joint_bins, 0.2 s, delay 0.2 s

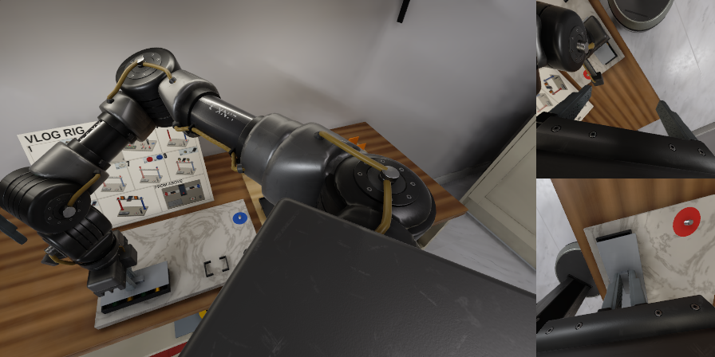R joints 95 17 -110 109 -71 0 -47, 465 -121 67, -1 0 -100, 74 -67 0, 13. L joints 117 -4 -101 76 -84 29 169, 528 -7 285, 0 0 -100, 0 100 0, 110. Torso joints 678. Base. Head -62 45. Camera 88 -71 616, 33 -62 -71, -88 -47 0

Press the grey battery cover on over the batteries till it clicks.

128 127 128 127 128 128 128 0 128 129 128 129 128 128 128 255 128 128 128 128 128 128
